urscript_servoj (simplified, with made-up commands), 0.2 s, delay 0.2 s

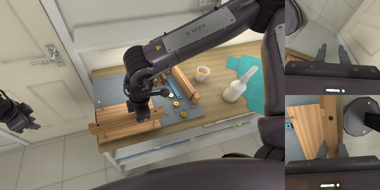R joints 114 25 -121 120 -62 8 92, 381 -82 149, 0 0 -100, -100 1 0, 26. L joints 105 69 -113 111 -72 -5 70, 469 329 150, 18 0 -98, 85 50 15, 32. Torso joints 818. Base. Head -16 54. Camera 127 -18 660, 56 -16 -81, -28 -96 0
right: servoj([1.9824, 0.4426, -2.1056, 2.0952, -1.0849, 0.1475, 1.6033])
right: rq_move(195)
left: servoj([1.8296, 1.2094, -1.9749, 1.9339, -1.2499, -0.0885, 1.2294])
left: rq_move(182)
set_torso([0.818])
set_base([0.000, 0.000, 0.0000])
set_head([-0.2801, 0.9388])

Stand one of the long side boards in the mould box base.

right: servoj([1.9628, 0.4431, -2.1143, 2.0895, -1.0725, 0.1266, 1.5964])
right: rq_move(255)
